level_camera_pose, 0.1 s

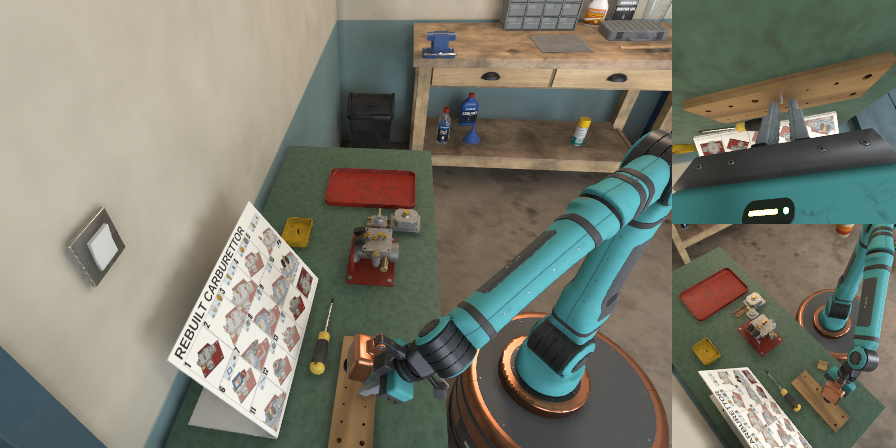R 28 834 425, -62 78 9, -14 0 -99, 14. Camera 871, -3 66 75, 100 4 0
R507709356438578509486500401014

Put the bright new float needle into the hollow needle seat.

R507709356438578509486500401011
